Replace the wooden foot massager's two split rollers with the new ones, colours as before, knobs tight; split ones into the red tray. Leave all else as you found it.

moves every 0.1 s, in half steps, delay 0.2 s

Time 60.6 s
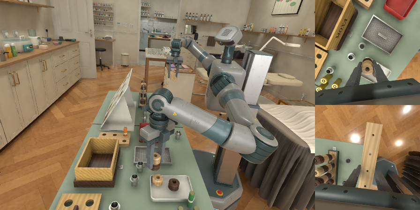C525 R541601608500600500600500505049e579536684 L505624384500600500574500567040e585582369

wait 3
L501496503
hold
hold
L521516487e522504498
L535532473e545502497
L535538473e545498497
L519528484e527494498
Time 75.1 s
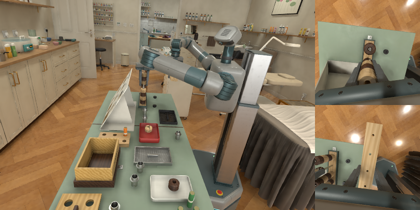C525 R541601609500600500600500505049e579536684 L484612588500600500595500531040e496544503

L511430427
L512462391
L516488370
L517504362e487500367
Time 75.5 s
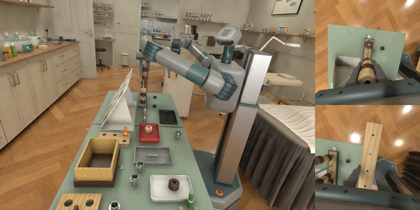C525 R542601609500600500600500505049e579536684 L484595583499600500595501531040e498534498

L520508361e494502366
L520510361e501506366
L521514359e507514367
L518522360e511522368
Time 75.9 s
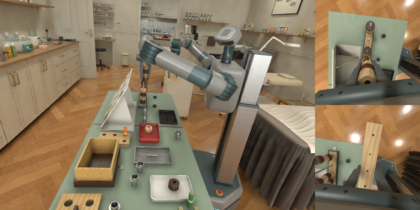C525 R541601608500600500600500505049e579536684 L487594560499600501595501531040e496533475

L518528360e517528369
L518534365e522534371
L518540365e530538374
L518544367e535542376
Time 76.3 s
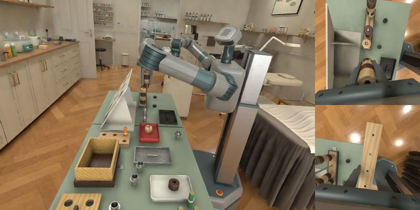C525 R541601608500600500600500505049e579536684 L490597536499600501595501531040e498536451

L517546369e543542379
L519546369
L519546369
L519546369
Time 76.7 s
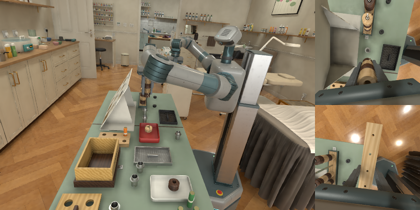C525 R541601608500600500600500505049e579536684 L492604512500600501595500531040e504542428

L518546371
L518546371
L518544371e592544397
L517544369
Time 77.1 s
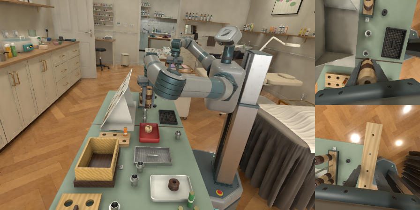C525 R541601608500600500600500505049e579536684 L496614486500600501595500530040e520554402

L517542373
L515538389
L512530412
L509518447
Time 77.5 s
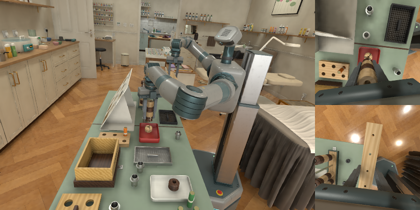C525 R541601608500600500600500505049e579536684 L498622464500600501595500530040e538562386

hold
hold
hold
hold
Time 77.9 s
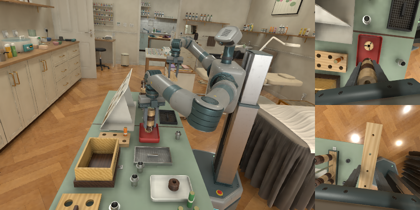C525 R541601608500600500600500505049e579536684 L499626454500600500595500530040e543564382

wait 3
L501496503
hold
L503496503
hold
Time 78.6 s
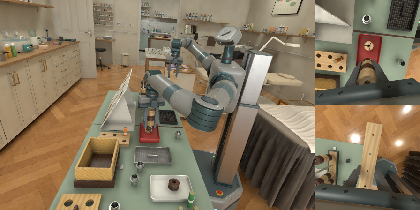C525 R541601608500600500600500505049e579536684 L499626455500600500595500531040e543564382

hold
hold
L500524500
L500548500
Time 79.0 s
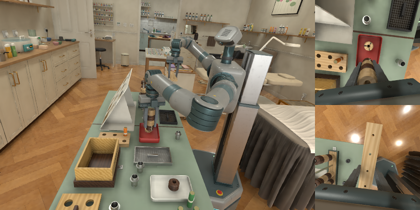C525 R541601608500600500600500505049e579536684 L500626455500600500595500531040e543564382

L500568500
L502566501
L503548499
L503528499
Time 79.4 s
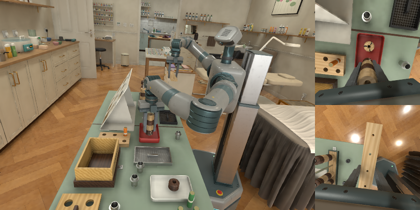C525 R541601608500600500600500505049e579536684 L499634455500600500595500531040e543566382

hold
L502502501502500501513
L502500501500500500500
hold
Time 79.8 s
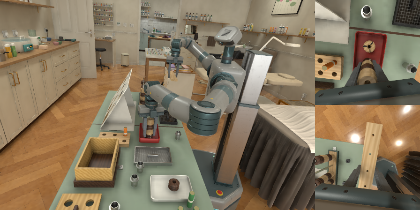C525 R541601608500600500600500505049e579536684 L499639455500600500595500531052e543568382

hold
L502492501
L502468501e500484500
L502446501
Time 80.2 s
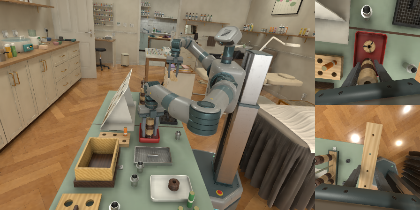C525 R541601608500600500600500505049e579536684 L499640455500600500595500531053e543569382

L502450501
hold
hold
hold
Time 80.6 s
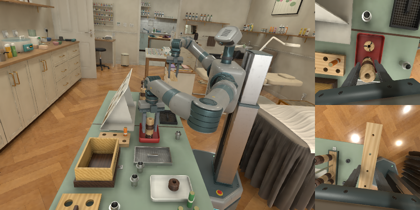C525 R541601608500600500600500505049e579536684 L499632455500600500595500531053e543566382

L502498501500500500480
hold
hold
hold
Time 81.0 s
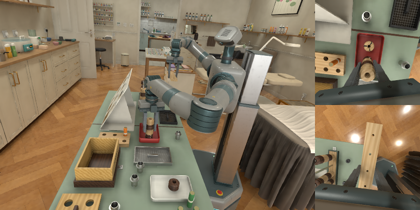C525 R541601608500600500600500505049e579536684 L499632455500600500595500531040e543566382

L502496501
L502488501
L502476496500500500490
L508458475
L519448449
L528456421
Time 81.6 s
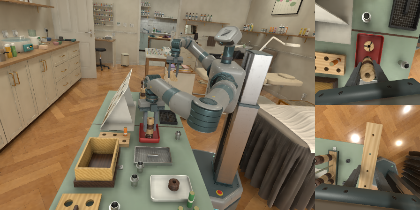C525 R541601608500600500600500505049e579536684 L499630455500600500595500530040e544565381

L534472400
L540488387
L541494383
L541498383
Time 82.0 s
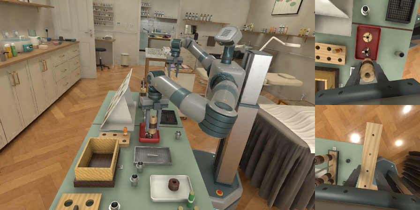C525 R541601608500600500600500505049e579536684 L504623440500600501595500530040e560569374

L539498382
L539498382
L541498385e596534487
L541498385
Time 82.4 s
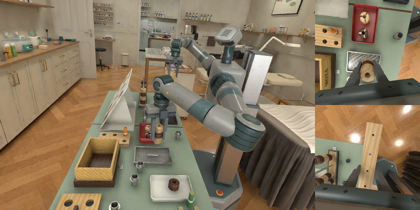C525 R541601608500600500600500505049e579536684 L511623419500600501595500530040e580574369

L541500385
L539502384e581500496
L539502388e581478498
L533500403497500501500e567462499
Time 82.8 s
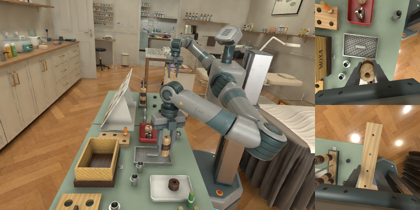C525 R541601608500600500600500505049e579536684 L517623401500600501595500530040e592578368

L526498426
L516498457
hold
hold
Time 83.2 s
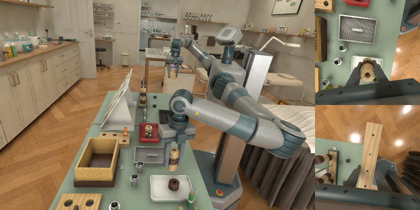C525 R542601608500600500600500505049e579536684 L523624382500600501595500530040e605574368

L502498501
hold
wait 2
L510514480
L516530461
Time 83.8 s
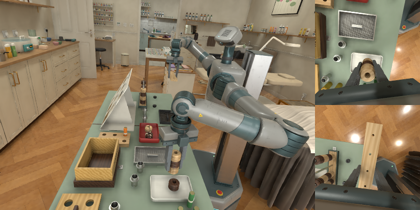C525 R541601608500600500600500505049e579536684 L523624381500600500595500530040e606574368

L515536463
L510530480
L503520497
L502514501
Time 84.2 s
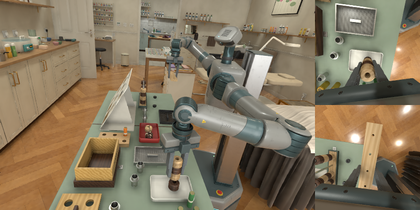C525 R541601608500600500600500505049e579536684 L525629376500600501595500531040e609574369

hold
hold
hold
hold
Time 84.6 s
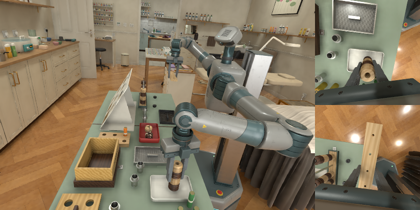C525 R541601608500600500600500505049e579536684 L525632375500600500595500530040e610574369

hold
L501498503500500500514
hold
hold
hold
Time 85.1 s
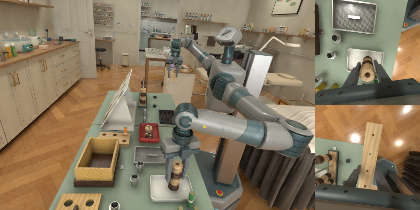C525 R541601608500600500600500505049e579536684 L525632375500600500595500530054e609574369

L502506501
L502522501e502508501
L502534501
L502538501
L504530502
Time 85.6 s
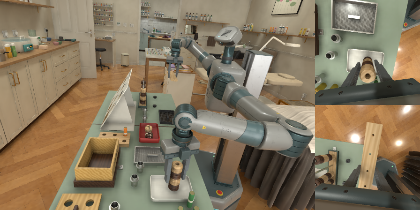C525 R541601608500600500600500505049e579536684 L525635375500600500595500531054e610575369

hold
hold
hold
L502498501500500500479
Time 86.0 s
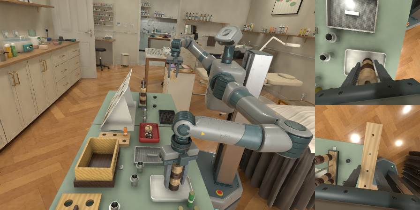C525 R541601608500600500600500505049e579536684 L525640375500600500595500530054e610575369

hold
hold
hold
L502494501
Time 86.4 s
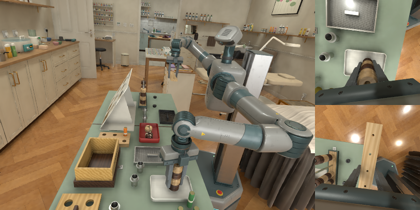C525 R541601608500600500600500505049e579536684 L525640375500600500595500530040e610575369

L502474501500500500490
L500450506
L496428531e484500498
L490418561
L484426593
L479444615500500500500
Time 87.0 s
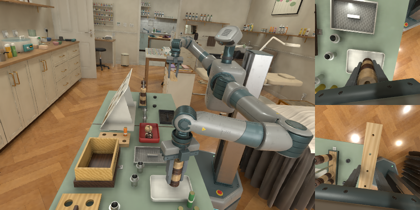C525 R541601608500600500600500505049e579536684 L525631378500600500595500531040e608574368

L478460627e428492497
L477468631e416494498
L476472633e406494503
L475474635
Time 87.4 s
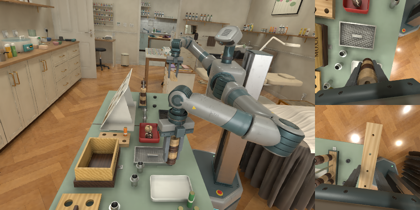C525 R541601608500600500600500505049e579536684 L521622395500600499595501531040e600573368

L477474635
L478474634
L478474634
L476474633
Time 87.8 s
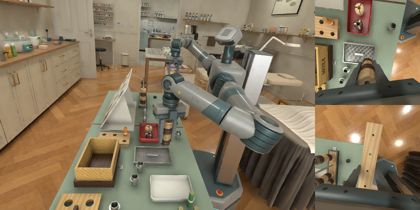C525 R541601608500600500600500505049e579536684 L516617421499600499595501531040e577570369

L475474635
L475474635
L477472635e360470568
L478472634
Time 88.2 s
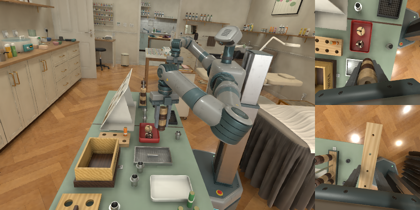C525 R541601608500600500600500505049e579536684 L512614441500600499595501531040e559568374

L478472634
L479474632
L476474633
L476474633e393464610
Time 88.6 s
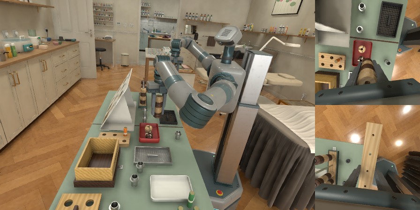C525 R541601608500600500600500505049e579536684 L508609465500600500595500531040e535563387

L476474633
L477474631
L477472631
L477474631
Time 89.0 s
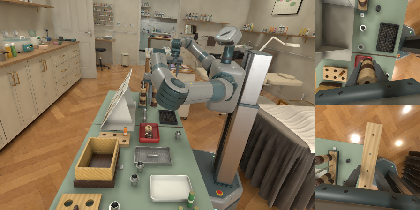C525 R541601608500600500600500505049e579536684 L502604491500600500595500531040e511555412

L477474631
L477474631
L478474629e456472629
L478476629e465470628
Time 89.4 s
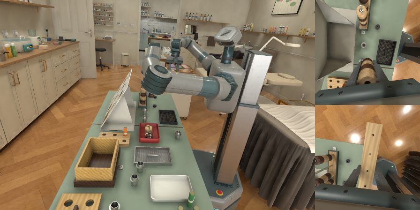C525 R541601608500600500600500505049e579536684 L498600514500600500595500531040e499550435

L477478631
L474482632
L474488632
L475492630
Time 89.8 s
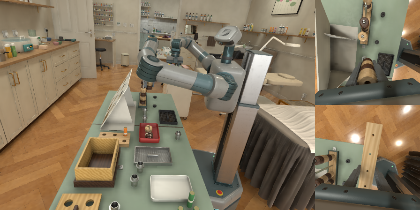C525 R541601608500600500600500505049e579536684 L494596538501600499595500531040e493545458

L475494630
L475494630
L474496632e514494631
L475496624e519496622
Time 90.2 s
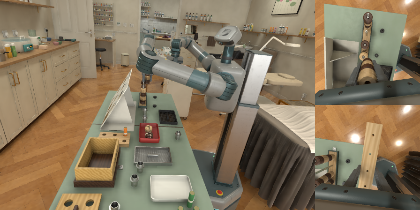C525 R541601609500600500600500505049e579536684 L490595559501600499595500531040e492544476

L483496584e516496587
L490498539
hold
hold
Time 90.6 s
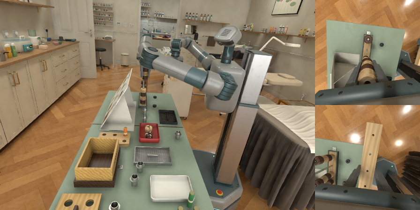C525 R541601609500600500600500505049e579536684 L486595581500600499595500531040e495543499

hold
hold
hold
hold
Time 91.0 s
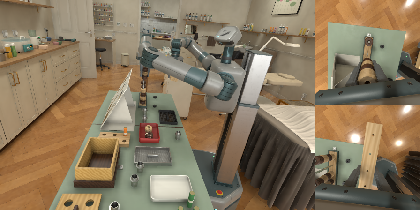C525 R541601608500600500600500505049e579536684 L485595581500600500595500531040e495543498

L502496494
hold
hold
hold
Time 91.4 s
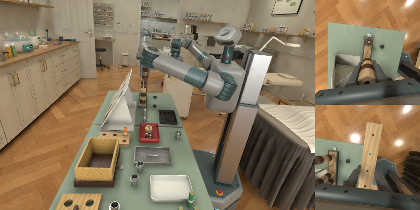C525 R541601609500600500600500505049e579536684 L485595582500600500595500531040e495543498

L496498524
L493498545
L493498543
L497498523
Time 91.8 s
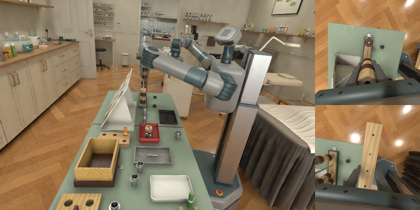C525 R541601608500600500600500505049e579536684 L485595583500600500595500531040e495543499

hold
hold
hold
hold
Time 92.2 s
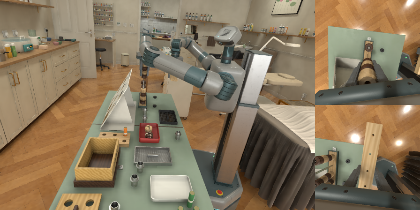C525 R541601609500600500600500505049e579536684 L484595588500600500595500531040e497543505

hold
L501506498
L501514498
L501526498
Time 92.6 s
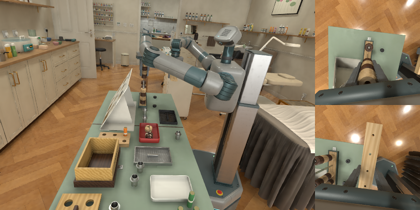C525 R541601609500600500600500505049e579536684 L484595588500600500595500531040e497544505

L501534498
L503540499
L503544497
L503554497e493528497
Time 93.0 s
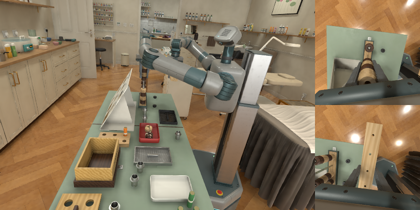C525 R541601609500600500600500505049e579536684 L483601588500600500595500531040e496547505

L502564496
L501576498
L501584498
L501586498
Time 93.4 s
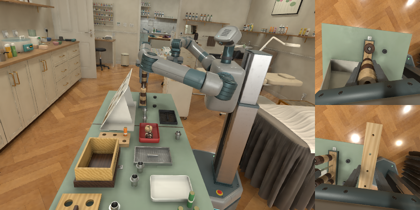C525 R541601609500600500600500505049e579536684 L484610588500600500595500531040e495551504

L501586498
L501582498
L501574498
L501552498e498528504
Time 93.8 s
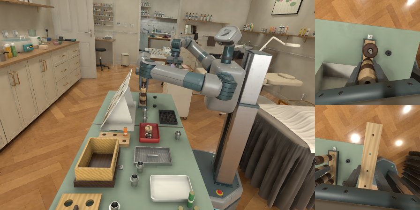C525 R541601608500600500600500505049e579536684 L484626588500600500595500531040e493560503

L501528498
L501508498
L503500499
hold
